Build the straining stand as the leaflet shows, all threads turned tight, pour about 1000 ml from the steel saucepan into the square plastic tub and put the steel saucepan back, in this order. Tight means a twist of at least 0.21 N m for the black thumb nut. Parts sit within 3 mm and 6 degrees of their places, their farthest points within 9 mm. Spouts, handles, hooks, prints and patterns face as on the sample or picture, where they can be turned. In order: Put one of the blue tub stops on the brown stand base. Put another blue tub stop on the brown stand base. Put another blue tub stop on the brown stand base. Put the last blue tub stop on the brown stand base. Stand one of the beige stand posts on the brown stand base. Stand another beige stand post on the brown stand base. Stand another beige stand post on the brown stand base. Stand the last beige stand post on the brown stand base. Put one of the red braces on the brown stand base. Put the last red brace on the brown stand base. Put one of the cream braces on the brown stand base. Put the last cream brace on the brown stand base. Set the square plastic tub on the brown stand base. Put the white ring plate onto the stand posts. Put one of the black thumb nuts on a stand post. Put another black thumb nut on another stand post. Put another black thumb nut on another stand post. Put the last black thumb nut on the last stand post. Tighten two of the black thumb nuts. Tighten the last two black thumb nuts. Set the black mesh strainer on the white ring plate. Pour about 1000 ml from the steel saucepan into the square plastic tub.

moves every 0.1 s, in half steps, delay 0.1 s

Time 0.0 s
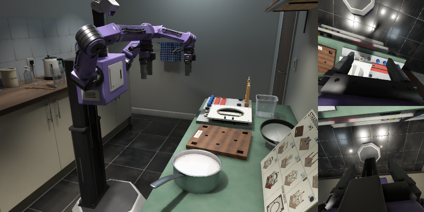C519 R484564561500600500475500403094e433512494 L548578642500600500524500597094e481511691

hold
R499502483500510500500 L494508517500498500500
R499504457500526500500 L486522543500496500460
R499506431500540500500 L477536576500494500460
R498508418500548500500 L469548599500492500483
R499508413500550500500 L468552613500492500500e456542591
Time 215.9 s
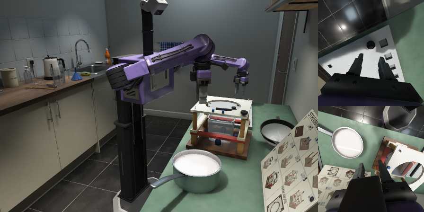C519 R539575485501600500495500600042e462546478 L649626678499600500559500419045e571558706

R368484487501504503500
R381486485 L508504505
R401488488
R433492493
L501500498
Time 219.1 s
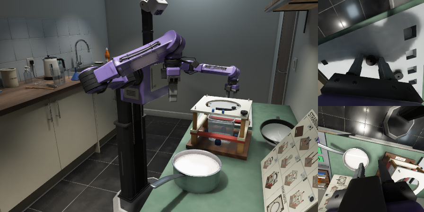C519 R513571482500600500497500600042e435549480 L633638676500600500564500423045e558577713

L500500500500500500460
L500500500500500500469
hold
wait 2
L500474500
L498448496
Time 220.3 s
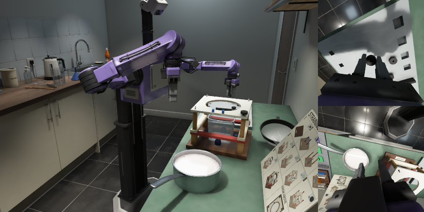C519 R513571482500600500497500600042e436549480 L630626671500600500558500419029e558576713

L442452384500548500500
L441452381499548502500
L441452381499548502500
L439452380499548502500
L438452382499550502500
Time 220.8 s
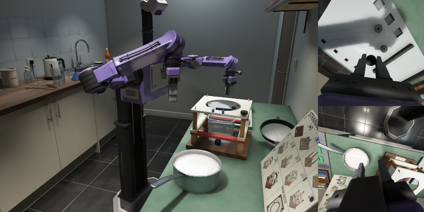C519 R513571482500600500497500600042e436549480 L619616648500600501530501404029e565567711

L436452381499550502500
L435452382499548502500
L435452382497548501500
L433454383497548501500
L432454385497548501500
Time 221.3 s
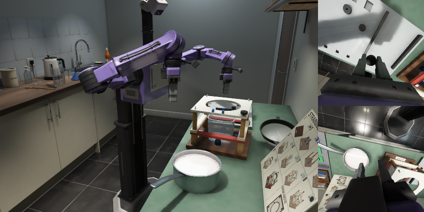C519 R513571482500600500497500600042e436549480 L607606624500600501496501400029e575549701

L428454387499548502500
L425454388499548502500
L421454390499550502500
L418456390497550501500
L417456392497548501500e512448401
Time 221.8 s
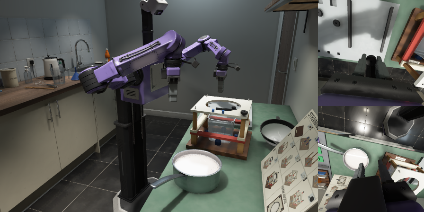C519 R513571482500600500497500600042e436549480 L591596598500600501459501409029e581532683

L414456393497548501500e507454397
L413456394499548502500e503460395
L413456394499548502500
L414458397499548502500
L422462407497542501500
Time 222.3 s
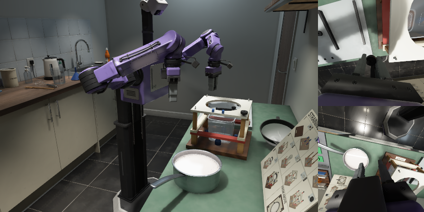C519 R513571482500600500497500600042e436549480 L573588577500600501431501428029e583522661

L434470422497536501500
L457480449497524501500
hold
hold
hold
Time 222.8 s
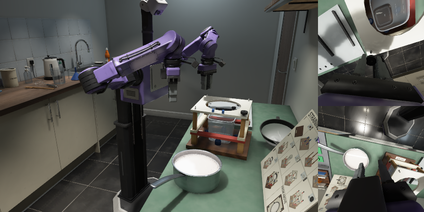C519 R513571482500600500496500600042e436549480 L563583564500600500418500443029e580517646

L500500500
hold
L502508497
L506522494
L509532494
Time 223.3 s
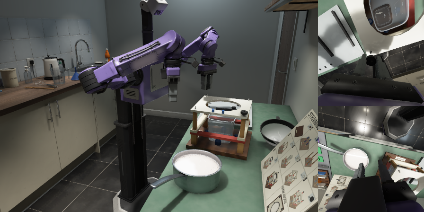C519 R513571482500600500496500600042e436549480 L563583564500600500418500443029e580518646

L509534494
L505530496
L501526498e510516495
L500520500
hold
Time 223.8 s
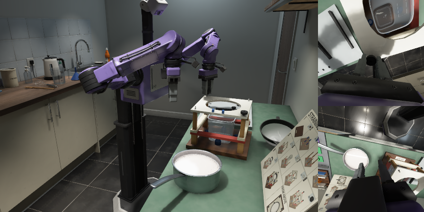C519 R513571482500600500497500600042e436549480 L564589563500600500418500443029e582520644

hold
hold
L500500500
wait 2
L500504500
L500508500500500500513
L500510500
hold
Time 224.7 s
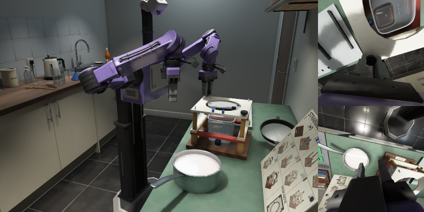C519 R513571482500600500497500600042e436549480 L564591563500600500418500443033e583521644

hold
L500496500
L501470503
L504446505500498500500
L515442517500492500500
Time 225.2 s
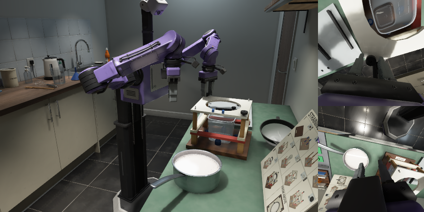C519 R513571482500600500497500600042e436549480 L564591563500600500418500443042e583521644

L529460533500486500500
L551492557500476500500
L571520579500468500503
L584542592500460500500e517534596
L587552598502458501500e516544601
